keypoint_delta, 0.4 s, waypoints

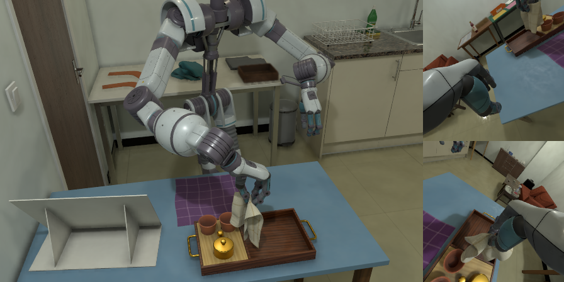R 100 743 918, 0 100 1, 99 0 14, 0, tips 22 42 153, 31 62 154, 6 61 155. L 379 742 1367, 0 100 0, -21 0 98, 45, tips 21 -25 153, 30 -90 155, 6 -91 154. Base. Camera 944, -2 50 87, 100 4 0

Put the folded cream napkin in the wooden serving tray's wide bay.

R523553503489499497489501497t502518494i498489496m500494497 L500500500499500505501500496t500500500i500500501 B500500500
